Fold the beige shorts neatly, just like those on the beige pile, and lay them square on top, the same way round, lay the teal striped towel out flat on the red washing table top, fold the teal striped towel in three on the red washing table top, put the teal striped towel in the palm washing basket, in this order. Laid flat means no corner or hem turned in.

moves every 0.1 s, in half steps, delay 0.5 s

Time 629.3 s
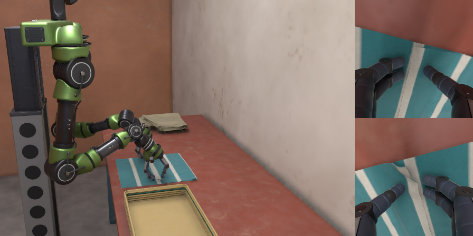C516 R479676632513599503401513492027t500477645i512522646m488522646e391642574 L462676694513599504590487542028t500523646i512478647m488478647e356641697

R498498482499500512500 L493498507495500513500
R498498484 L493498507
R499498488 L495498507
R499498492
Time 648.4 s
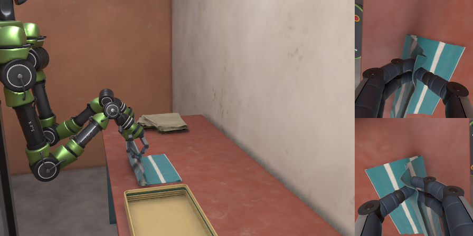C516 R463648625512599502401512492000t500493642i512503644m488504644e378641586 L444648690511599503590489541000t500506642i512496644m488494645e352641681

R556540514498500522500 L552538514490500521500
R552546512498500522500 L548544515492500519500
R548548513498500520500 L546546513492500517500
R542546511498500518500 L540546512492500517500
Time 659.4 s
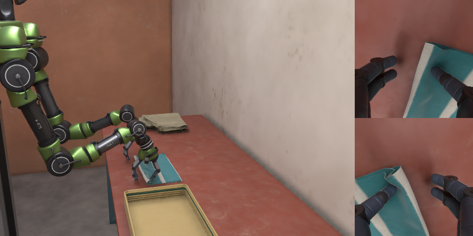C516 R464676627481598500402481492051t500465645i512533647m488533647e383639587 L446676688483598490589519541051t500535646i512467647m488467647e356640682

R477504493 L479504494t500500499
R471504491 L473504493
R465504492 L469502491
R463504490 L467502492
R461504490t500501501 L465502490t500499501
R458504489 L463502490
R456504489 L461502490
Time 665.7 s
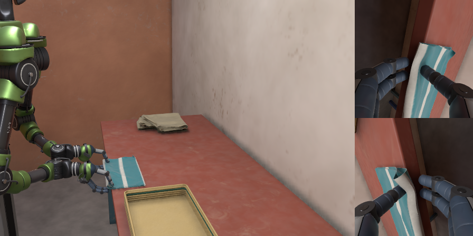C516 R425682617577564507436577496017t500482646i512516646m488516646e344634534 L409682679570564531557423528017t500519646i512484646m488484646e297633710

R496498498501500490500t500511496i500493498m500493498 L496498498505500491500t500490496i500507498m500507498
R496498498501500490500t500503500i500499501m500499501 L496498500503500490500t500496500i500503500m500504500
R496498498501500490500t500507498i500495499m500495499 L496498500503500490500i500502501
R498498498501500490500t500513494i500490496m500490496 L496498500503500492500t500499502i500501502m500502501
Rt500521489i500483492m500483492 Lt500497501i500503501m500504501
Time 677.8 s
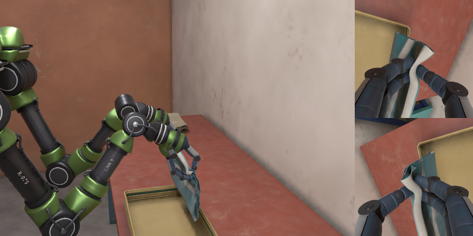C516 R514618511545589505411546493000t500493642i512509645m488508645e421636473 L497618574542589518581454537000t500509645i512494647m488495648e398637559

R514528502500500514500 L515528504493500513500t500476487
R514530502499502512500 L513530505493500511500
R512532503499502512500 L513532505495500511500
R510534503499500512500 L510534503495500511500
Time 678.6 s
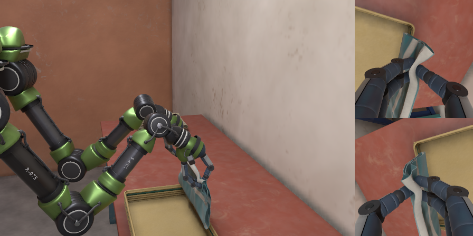C516 R522626512529596504405529492000t500493642i512509645m488508645e430631476 L506626575527596510587471540000t500509645i512494647m488495648e408632561

R502526500501500508500 L500526500497500506500
R500522500 L498522500
R498514498 L498514500498500504500
hold
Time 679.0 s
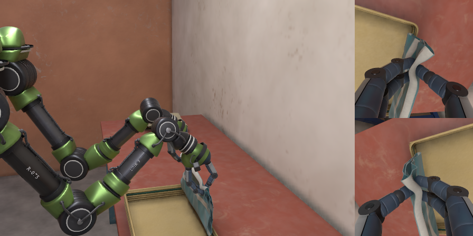C516 R524632513522597503403522492000t500493642i512510645m488508645e432631476 L507632576521597508588477541000t500509645i512494647m488495648e409631562

hold
hold
hold
hold
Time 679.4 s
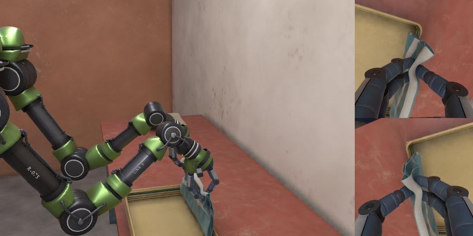C516 R525637513518598503402518492000t500493642i512510645m488508645e432630476 L508637576517598506589482541000t500509645i512494647m488495648e409631562

hold
hold
hold
hold
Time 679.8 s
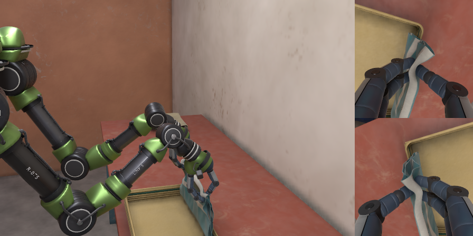C516 R524638513517598504402518492000t500493642i512510645m488508645e432631475 L508638576516599505590483541000t500509645i512494647m488495648e409631562

hold
hold
hold
hold
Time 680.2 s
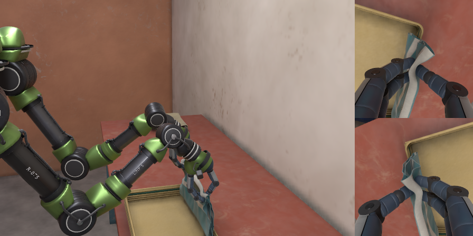C516 R524638513517598504402518492000t500493642i512510645m488508645e432631475 L508638576516599505590483541000t500509645i512494647m488495648e409631562

hold
R502504500 L500504500
R504510500 L502510500
R502514500 L502514500500498498500
R496516498 L498516500
R487514495500502496500 L488514497502500496500
R477512493499502494500 L477514495503500494500
R471512491501500492500 L469512493503500492500
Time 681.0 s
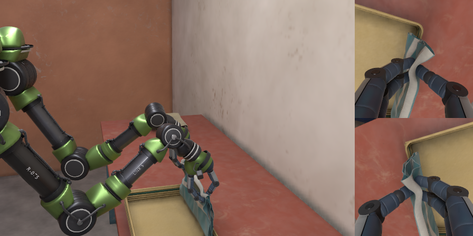C516 R525638513517598503402518492000t500493642i512510645m488508645e432631475 L508638576516599505590483541000t500509645i512494647m488495648e409631562

R469512491501500490500 L467510492505500491500
R469510491501500488500 L467510492505500489500
R467510492501500488500 L467510492505500489500
R467510492501500488500 L467512492505498487500
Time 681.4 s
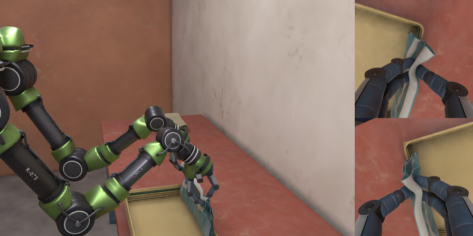C516 R524641513518598503402519492000t500493642i512510645m488508645e430632475 L508641576518598506589482541000t500509645i512494647m488495648e408632562

R465512492500500486500 L465512492507498487500
R467512490502500486500 L465512492507500487500
R467514490502500486500 L467512492507500487500
R469514491500500486500 L469514493505500487500
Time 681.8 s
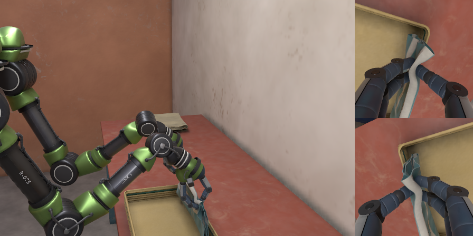C516 R519643511525597503403525492000t500493642i512510645m488508645e423635472 L502643574523597508588475541000t500509645i512494647m488495648e400636561

R469514493500500486500 L471516493505500487500
R473514493501500488500 L473516493505500489500
R475514493501500490500 L473516493505500489500
R477514493501500490500 L477514495505500489500
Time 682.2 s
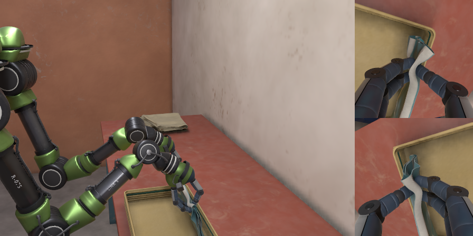C516 R513645510533594504406533492000t500493642i512510645m488508645e414639468 L497645573531594512586467540000t500509645i512494647m488495648e390639560

R479514494501500490500 L479512494503500492500
R481512494501500492500 L481510496503500494500
R485510496501502494500 L485510496503500494500
L492506499
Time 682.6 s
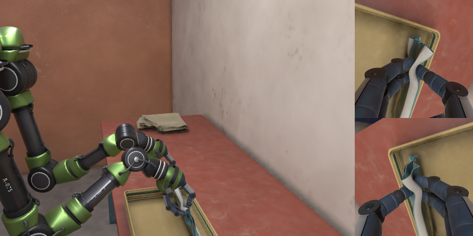C516 R509648509540591505409541493000t500493642i512510645m488508645e405642464 L492648572538591515583460539000t500509645i512494647m488495648e380642560

hold
hold
hold
hold
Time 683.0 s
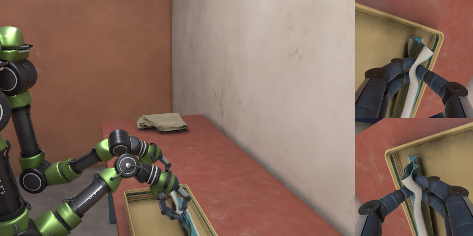C516 R505651508546589505411546493000t500493642i512510645m488508645e398643459 L489651571543589517580454538000t500509645i512494647m488495648e371643560

R494504497 L492502499
R487508495500500498500 L488508497
R483514494 L481514496
R479518494 L479518496
R479522494 L477522495
R475524493500500498500 L475526493500500498500
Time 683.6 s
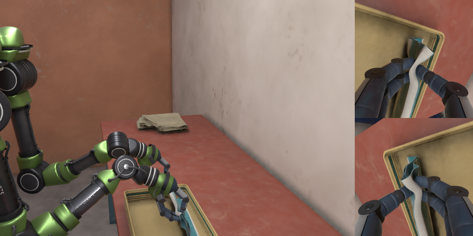C516 R505651508546589505412546494000t500493642i512510645m488508645e397643459 L488651571543588518580453537000t500509645i512494647m488495648e370643560

R475528493 L473528493
R473528493 L473530493502500498500
R473530493 L473530493500500500500
R475530493500500504500 L473530495498500504500
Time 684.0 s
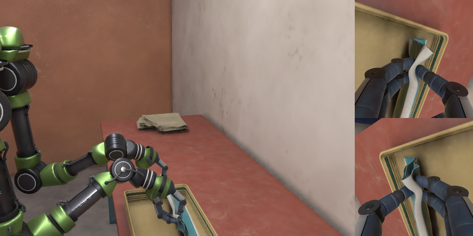C516 R502654507547588505412547494000t500493642i512510645m488508645e394644456 L486654570544588518580453537000t500509645i512494647m488495648e366644560

R477530493501500506500 L475530495497500506500
R479528492501500506500 L477530495497500506500
R479528492499500506500 L479528494
R481524494499500506500 L479524496498500504500
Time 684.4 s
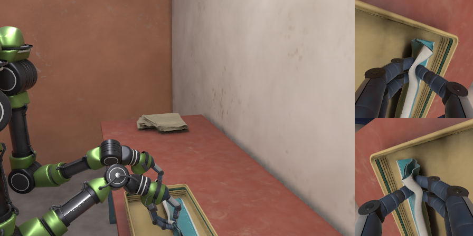C516 R498658506548588505412548494000t500493642i512510645m488508645e390644454 L482658569544588518580452537000t500509645i512494647m488495648e361644560

R483520496 L483520496498500504500
R487516495500500504500 L488516497498500504500
R492510497 L492510499
hold
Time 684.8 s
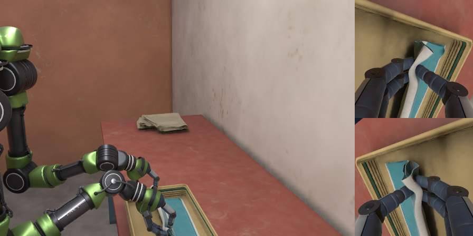C516 R494664505545589505411545494000t500493642i512510645m488508645e386644451 L477665568542589517581455538000t500509645i512494647m488495648e356644561

R498502498
R498500498
hold
R498500498 L498500498
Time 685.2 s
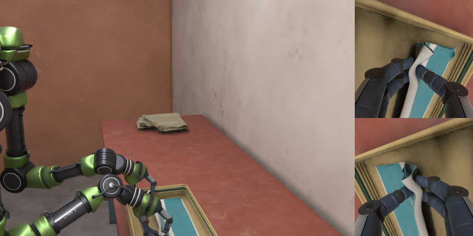C516 R491668504542590505410543493000t500493642i512510645m488508645e385644450 L475668567540590516582457538000t500509645i512494647m488495648e355643561

R496504498500500502500 L494504499498500502500
R492510497499500506500 L490510497497500506500
R487514495499500510500 L488514497497500508500
R487516495499500512500 L486516498495500511500
R487516495499500512500 L488516497495500511500
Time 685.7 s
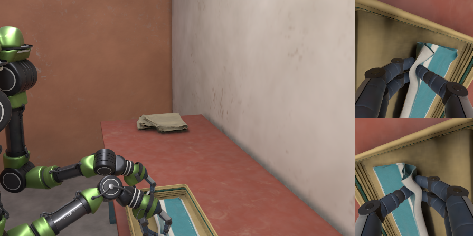C516 R491668504542591505410542493000t500493642i512510645m488508645e384643449 L475669567539591516582458538000t500509645i512494647m488495648e354643561

R490516497499500512500 L488516497493500513500
R492514497499500512500 L490514499493500513500
R492510497500500514500 L494510501495500513500
R494506497499498512500 L496508500495500511500
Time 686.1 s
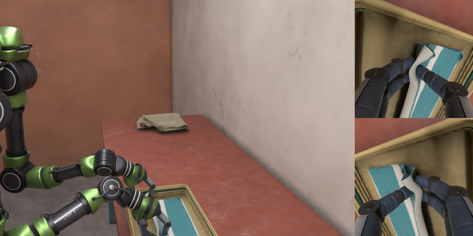C516 R489671504537593504408537493000t500493642i512510645m488508645e384644450 L473671567535593514584462539000t500509645i512494647m488495648e354643561

R496504498499500510500 L496504500497500508500
hold
hold
R500500498500500500500
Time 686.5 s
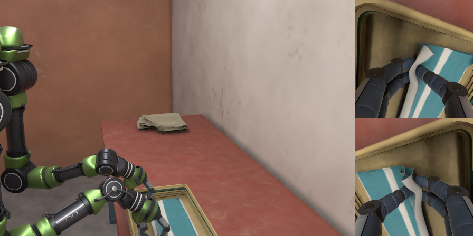C516 R488674503530595504405530493000t500493642i512510645m488508645e385644451 L471674566528596510587471540000t500509645i512494647m488495648e356644561

hold
hold
R498498498
Li500519490m500520489
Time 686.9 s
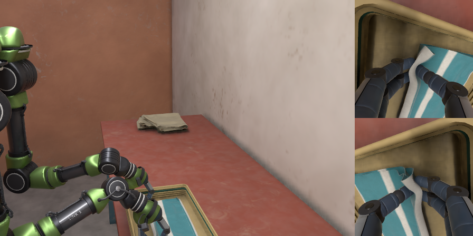C516 R487675503525597504404526493000t500493642i512510645m488508645e387644452 L471675566524597509588474541000t500509645i512494647m488495648e358644561

R498498498500500504500t500509496i500491496m500492497 L498498498498500502500t500484491i500512493m500512492
R500498498499500508500t500497501i500501499m500502500 L496498498497500506500t500498497i500499497m500498497
R498498498499500512500t500489503i500508501m500509502 L496498498495500511500t500509500i500489499m500488499
R496498498498500514500t500487503i500509501m500510502 L496498498494500515500t500511501i500488500m500487500
R494498501498500518500t500488503m500509502 L496500498492500517500t500512502i500488501m500487500
R494498501498500520500t500495501i500504501m500504501 L494500499492500519500t500505501i500495501m500494500
R494498499498500522500 L494498497490500519500m500499500
R494496499498500522500 L492496497490500519500
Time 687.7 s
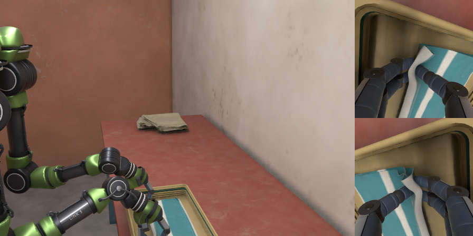C516 R487675503523597504403523492000t500493642i512510645m488508645e388644452 L470675566522597508588476541000t500509644i512493646m488494647e358644561

R494496499498498522500 L494496497490500519500t500497499i500502499
R494496499498498522500 L494496499490500521500t500493498i500505499m500504499
R494498499498500522500 L494496499490502521500t500492497i500506498m500505498
R494496499498500520500 L494496499492502521500m500504499
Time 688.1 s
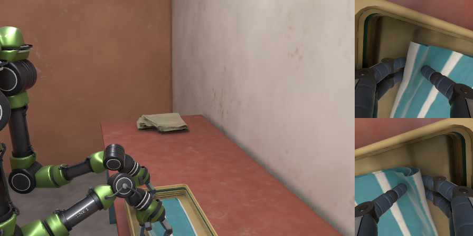C516 R486675503511599502401511492021t500480646i512518647m488518647e393644456 L469675566511599503590489542022t500520645i512481646m488481646e365644560

R494496497498500520500 L494496499492500519500t500499500i500502500
R494496497498500518500 L494496499492500517500i500499501m500499501
R494498497500500514500 L494496499493500513500t500503502
R494498499499500512500 L494498499495500511500
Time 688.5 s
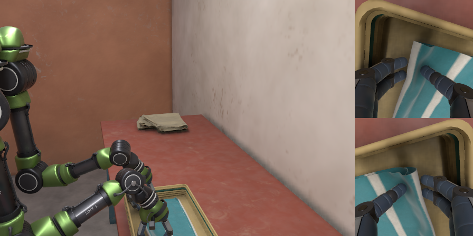C516 R485674503499600501400499491021t500480645i512519647m488518647e397643458 L468675565500600498591501542018t500517645i512483646m488482646e369643560

R496500498499500510500 L494498499497500508500t500505502i500496501m500497501
L496500498497500506500
R498498500500500504500
Lt500502500
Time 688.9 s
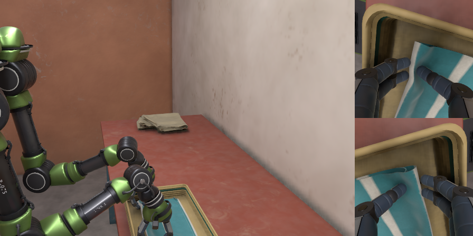C516 R484674502485599500401485492021t500480645i512519647m488518647e403642461 L467674565487599492590515541010t500513644i512486646m488485646e376643561

L498498500
R498500498
hold
hold
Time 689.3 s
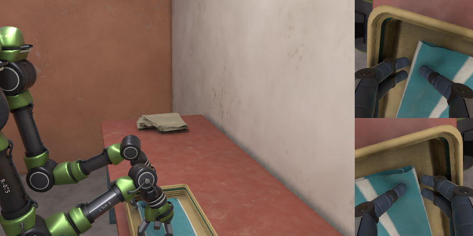C516 R483674502480598500402480492021t500480645i512519647m488518647e405642462 L466674565482598490589520541017t500517645i512484646m488483646e378642561

hold
hold
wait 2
R500492498 L500492500
R502484500500500498500 L500484500502500498500
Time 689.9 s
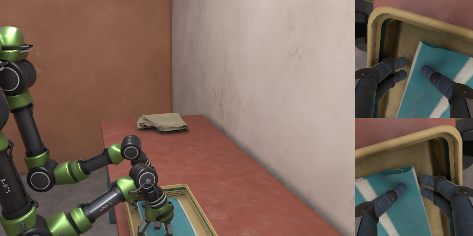C516 R483674502479598500403479492021t500480645i512519647m488518647e405642462 L466674565482598489589521541020t500519646i512482647m488482647e378642561

R502476500500500496500 L502476500
R502472502 L502470500502500496500
R502466502500500496500 L502466500502500496500
R502462502502500496500 L502462502502500496500
R502460500501500494500 L502460502502500496500
R502458500501500492500t500496500i500504500m500504500 L502458500503500494500t500504500i500496500m500496500
R500456500501500490500t500488500i500512500m500513500 L500456500505500491500t500512500i500487500m500487500
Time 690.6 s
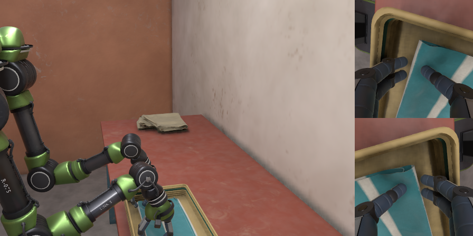C516 R484672502480598500402480492021t500480645i512519647m488518647e406642462 L467672565483598490589520541020t500519646i512482647m488482647e379642561

R498454500501500488500t500480500i500520500m500521500 L500456500505500489500t500520500i500480500m500479500
R496454498500500486500t500475500i500526500m500526500 L498456502505500487500t500525500i500474500m500474500
R496456496500500486500t500472500i500528500m500528500 L496456502507500487500t500528500i500472500m500472500
R498458496500500486500t500478499i500523499m500522499 L496458500507500487500t500522500i500477500m500477500
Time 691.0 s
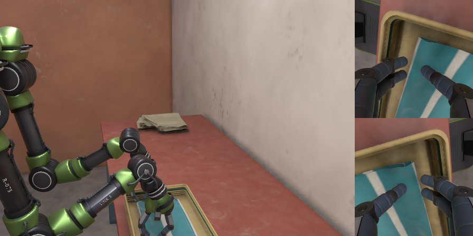C516 R484665502483599500402483492021t500480645i512519647m488518647e407642463 L467665565486599491590517541020t500519646i512482647m488482647e381642561

R497462494501500488500t500486499i500514499 L496460500507500489500
R498464496501500488500 L498464502505500489500i500493499
R498468496501500490500t500498500 L498468502505500489500m500498499
R498472496501500492500 L498472502503500492500
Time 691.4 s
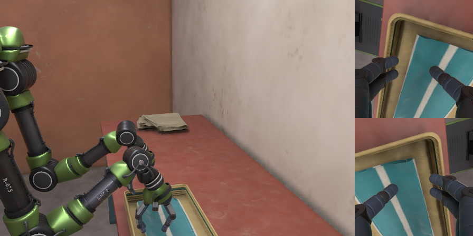C516 R485657502491600501401491492064t500459646i512540647m488540647e406642463 L468657566493600494590509542063t500541646i512461647m488461647e380642561

R498476496501500494500 L496478502503500494500
L498484502
R500492498500500498500 L498492500
hold
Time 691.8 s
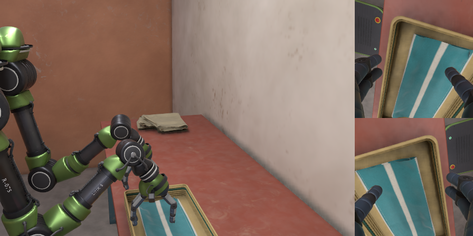C516 R485651502498600502400498492099t500441645i512557647m488557647e406642463 L468651566499600497591502542098t500558646i512443647m488443647e380642560

hold
R498500500
R498498500
R498492500e500494500 L498492500e500494500
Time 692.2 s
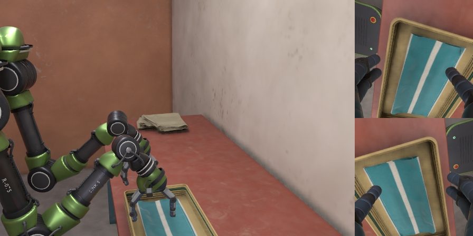C516 R485647501503600502400503492100t500441645i512558646m488557646e405642463 L468647566504600499591497542099t500558646i512442647m488442646e380642560

R498480500e500482500 L498480500e500482500
R498466500e498466500 L498464500e500466500
R498452500e500454500 L498452498e502454500
R498440498e504448504 L498440498e506448499
R498438498e504448504 L498438498e506448499
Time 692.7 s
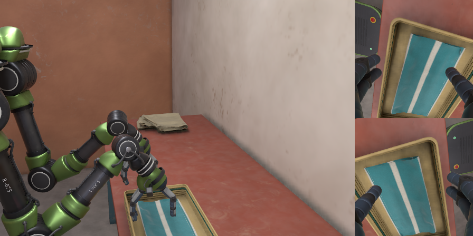C516 R485646501503600502400503492100t500441645i512558646m488557646e406642463 L468646566504600500591497542099t500558646i512442647m488442646e380642560

R498440500e504448504 L498440500e506448499
R498444500e502448502 L498446500e504448500
R498446500e500448500 L498448500e502448500
R498448498e500448500 L498450500e500448500
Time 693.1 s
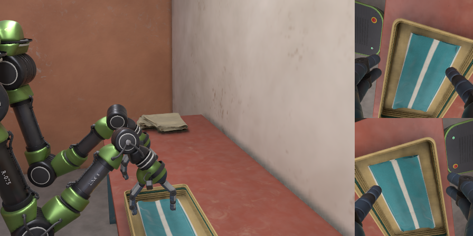C516 R485638501503600502400503492100t500441645i512558646m488557646e406634463 L468638566504600499591497542099t500558646i512442647m488442646e380635560

R498448498e500448500 L498446498e502448500
R498450500e500450500 L498448498e500448500
R498450500e500450500 L498448498e500450500
R498448500e500450500 L498450500e500450500
